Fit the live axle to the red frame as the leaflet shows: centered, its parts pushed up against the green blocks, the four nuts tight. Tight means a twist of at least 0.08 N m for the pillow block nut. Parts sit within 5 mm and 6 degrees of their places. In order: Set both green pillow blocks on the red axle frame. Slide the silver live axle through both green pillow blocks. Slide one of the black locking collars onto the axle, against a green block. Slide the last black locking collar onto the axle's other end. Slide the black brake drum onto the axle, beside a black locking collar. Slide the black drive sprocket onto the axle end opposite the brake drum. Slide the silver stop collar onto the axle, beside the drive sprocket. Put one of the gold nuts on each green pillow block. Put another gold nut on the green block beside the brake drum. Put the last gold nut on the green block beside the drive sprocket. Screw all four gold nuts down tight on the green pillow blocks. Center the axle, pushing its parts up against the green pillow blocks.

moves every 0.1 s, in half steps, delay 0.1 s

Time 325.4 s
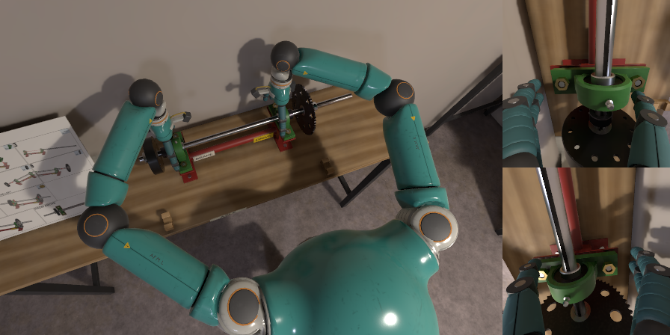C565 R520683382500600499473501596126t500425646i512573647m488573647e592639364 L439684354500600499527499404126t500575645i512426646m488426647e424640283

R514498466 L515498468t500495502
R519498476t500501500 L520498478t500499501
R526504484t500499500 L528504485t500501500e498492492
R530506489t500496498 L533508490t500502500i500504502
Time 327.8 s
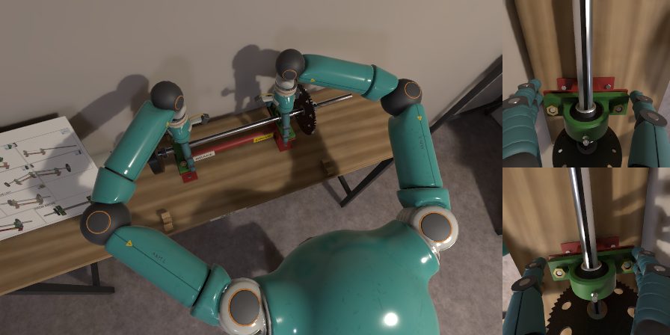C565 R523683376500600500473500596126t500429648i512574646m488578645e596639364 L451684353500600500527500404126t500575645i512426647m488425646e425639285

R534506491t500496498m500494503
R535506493i500496502m500493503 Lm500501500
R537504506t500498499i500490505m500493503
R532502517i500484508
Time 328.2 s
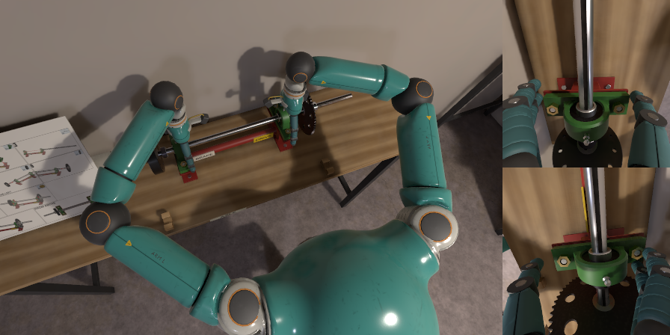C565 R530683376500600501473499596126t500426646i512585641m488574647e604638364 L451684353500600500527500404126t500575645i512426647m488426646e425639285

R515498528i500483508m500499501
R501496536i500487505m500502499
R498500526i500491503
R499502512
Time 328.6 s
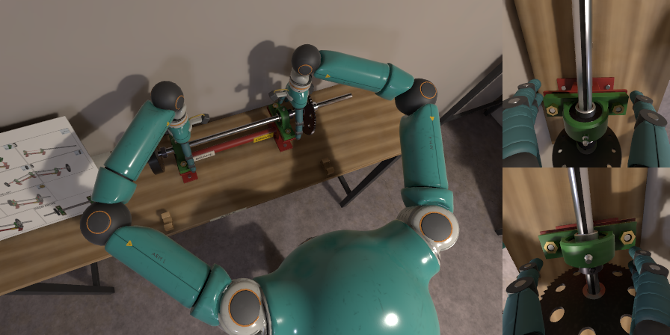C565 R532682381500600500473500596126t500425645i512569649m488573647e605638364 L451684353500600500527500404126t500575645i512426647m488426646e425639285

Ri500498500
Ri500500499
R496502502i500502499
R487502509i500503499
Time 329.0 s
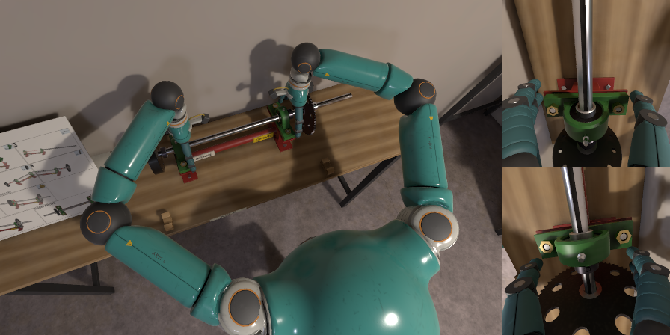C565 R532683382500600500473500596126t500425645i512568648m488574647e604638364 L451684353500600500527500404126t500575645i512426647m488426646e425639285

R474502516i500504499
R469502514i500503499
R467504510i500503499
R466502509i500503499
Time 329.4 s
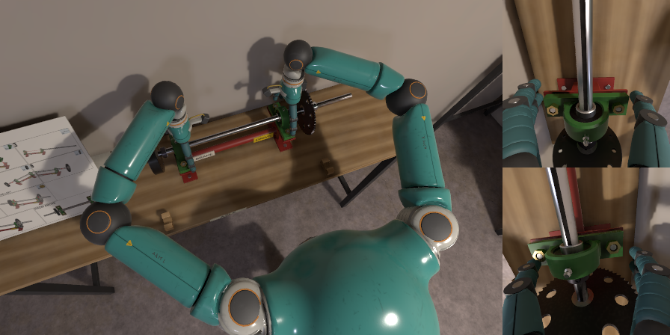C565 R528683384501600499473501596126t500421643i512571647m488574647e599639364 L451684353500600500527500404126t500575645i512426647m488426646e425639285

R463502508t500507503
R465502498t500512506
R476504483t500514507
R494500471t500513506
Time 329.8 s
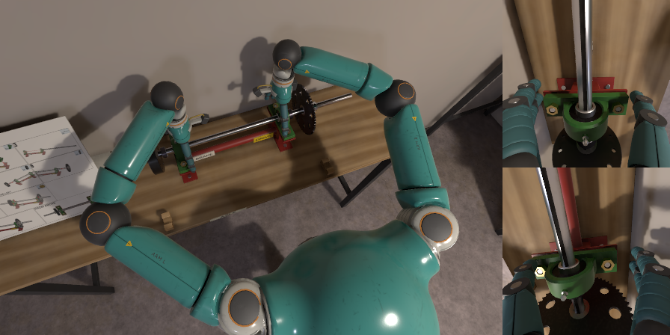C565 R521683383500600499473501596126t500422644i512574647m488574647e592639364 L451684353500600500527500404126t500575645i512426647m488426646e425639285

R506498463
R515500468
R519500476
R526504484t500499500
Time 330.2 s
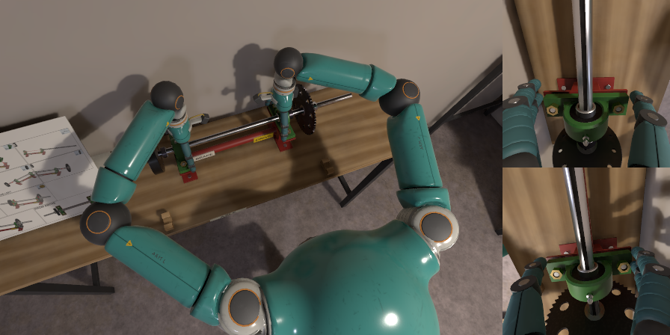C565 R522683377500600500473500596126t500430648i512574646m488576646e594638364 L451684353500600500527500404126t500575645i512426647m488426646e425639285

R532506488t500497499 L500500500
R534506491t500495498m500495503
R536506495t500495498i500495502m500493503
R537506506i500489505
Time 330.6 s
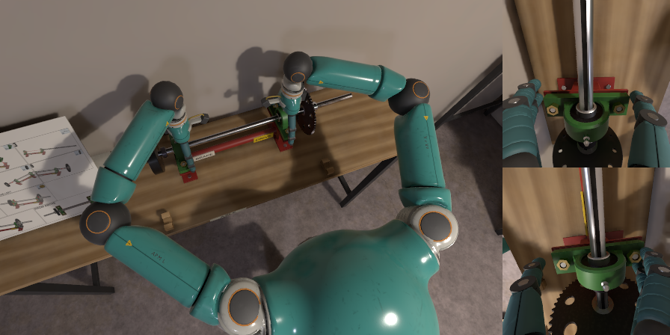C565 R528683375499600501472499596126t500427647i512586641m488577646e603639364 L451684353500600500527500404126t500575645i512426647m488426646e425639285

R531504516i500484507m500494502
R515498528i500483507m500499500
R500496538i500486505m500502499
R485500535i500490504e477494499
